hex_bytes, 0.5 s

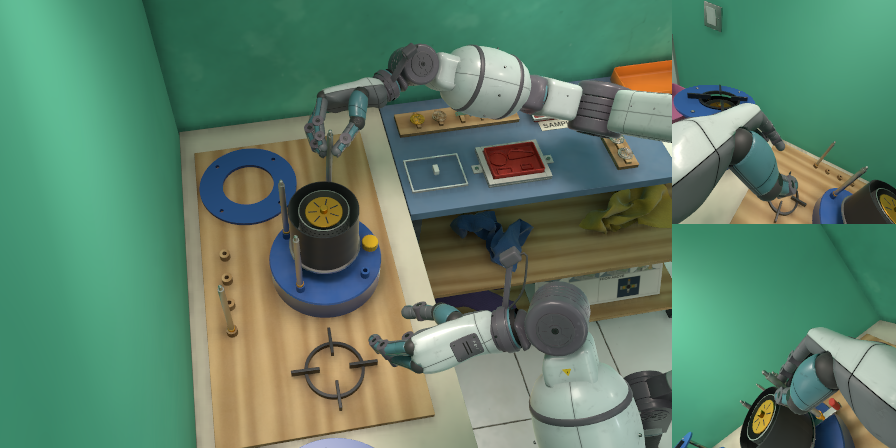R -21 982 903, -24 25 -94, -97 0 25, 6, tips 21 42 153, 29 68 155, 6 70 154. L 83 970 512, -53 64 56, 73 0 69, 31, tips 21 -23 153, 22 -94 155, 9 -55 93. Base. Camera 2049, -1 81 59, 100 1 0

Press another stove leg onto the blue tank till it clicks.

681609963800800800FFF800800800800800800800800800800800800800800800BCD800800800800800800800800800800800800
